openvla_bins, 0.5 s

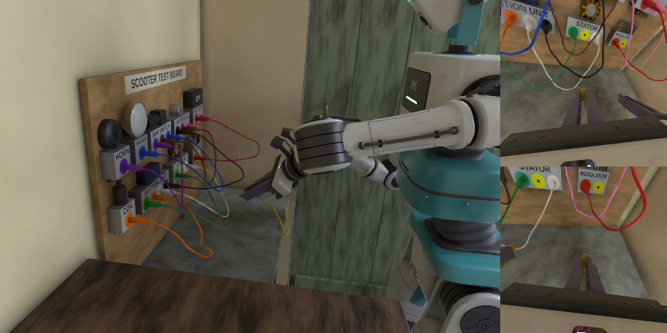R 27 61 1234, -70 53 48, 37 -31 88, 11. L -5 78 1081, -66 41 63, 26 -66 70, 12. Base. Camera 1320, 3 -94 -33

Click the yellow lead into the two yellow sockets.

113 50 149 135 110 120 0 81 77 145 115 114 127 0 128 128 128
